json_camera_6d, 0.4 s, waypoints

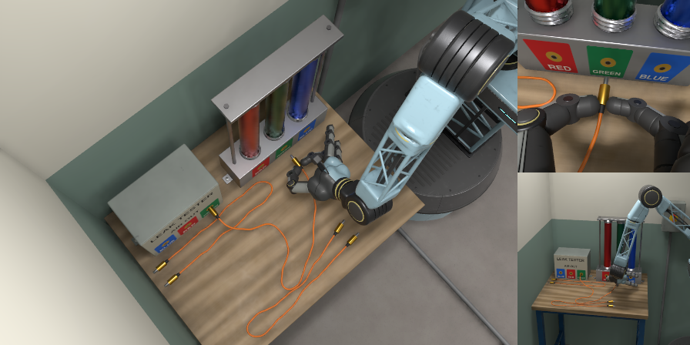R 113 -21 1463, -53 -34 78, 72 -66 20, 7, tips 0 -17 158, 30 126 155, 0 13 161, -30 123 158. Base. Camera 1448, 0 -29 -96
{"arm": {"position": [0.113, -0.021, 1.463], "rotation": [-0.450, -0.667, -0.594, 0.721, -0.664, 0.199], "gripper": 0.007, "thumb": [0.000, -0.017, 0.158], "index": [0.030, 0.126, 0.155], "middle": [0.000, 0.013, 0.161], "ring": [-0.030, 0.123, 0.158]}, "base": [0.000, 0.000, 0.000]}

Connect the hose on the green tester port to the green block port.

{"arm": {"position": [0.108, -0.026, 1.467], "rotation": [-0.458, -0.665, -0.590, 0.709, -0.674, 0.208], "gripper": 0.000, "thumb": [0.000, -0.004, 0.150], "index": [0.030, 0.127, 0.155], "middle": [0.000, -0.008, 0.147], "ring": [-0.030, 0.123, 0.158]}, "base": [0.000, 0.000, 0.000]}
